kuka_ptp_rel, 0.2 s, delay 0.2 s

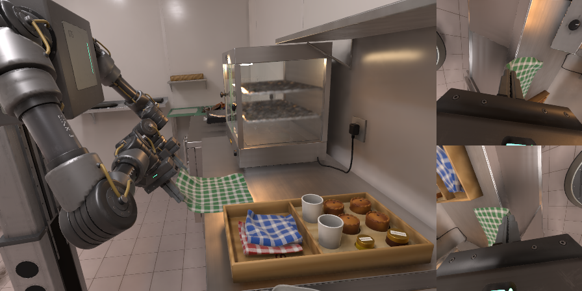R joints 23 27 -76 125 -20 -102 13, 357 -111 64, 54 -6 -84, -83 10 -54, 2. L joints 33 32 -80 125 -47 -88 33, 386 132 63, 61 -7 -79, 78 -9 62, 2. Torso joints 944. Base. Camera 363 -861 456, 16 94 -30, 98 -19 -7

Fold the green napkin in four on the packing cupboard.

R: PTP_REL {A1 0.56, A2 -0.44, A3 3.02, A4 0.43, A5 1.44, A6 -0.54, A7 -4.34}
R: GRIP(1.6)
L: PTP_REL {A1 -7.63, A2 -2.08, A3 13.37, A4 0.08, A5 6.33, A6 1.09, A7 -18.01}
L: GRIP(0.1)
